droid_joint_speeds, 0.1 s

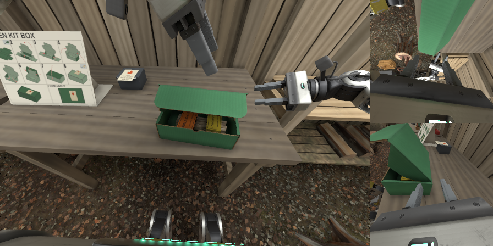R joints 57 72 -61 95 -34 55 -100, 479 -231 960, 27 90 -35, 92 -13 38, 45. L joints 108 26 -69 106 -71 80 -12, 366 -33 1122, 13 -52 -85, 97 -9 20, 60. Torso joints 339. Base. Head 3 48. Camera 118 3 1210, 66 3 -75, 4 -100 0

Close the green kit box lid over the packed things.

[-0.35, 0.80, 0.16, 1.35, 0.07, -1.11, -0.62, 0.53, 0.00, 0.00, 0.00, 0.00, 0.00, 0.00, 0.00, 0.45, 0.000, 0.000, 0.000, 0.00, 0.00, 0.00]
